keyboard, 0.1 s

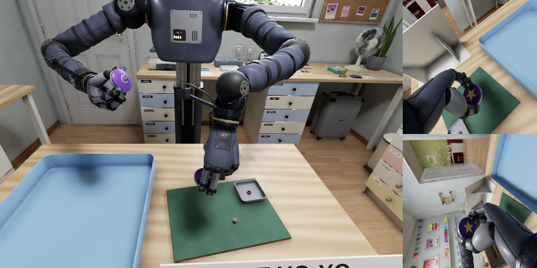R -187 163 492, 83 -49 -25, 8 56 -82, 48, tips 16 18 124, 23 82 128, 7 80 124, -10 43 56, -22 42 51. L 26 359 385, -14 97 22, 4 -22 98, 47, tips 15 -15 124, 24 -77 125, 5 -77 125, -10 -41 57, -21 -40 52. Base. Camera 504, 2 52 85, 100 -4 0

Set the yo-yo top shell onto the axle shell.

R> d14 w7 x15 L> d2 r21 w10 i4 q5 j1 x15
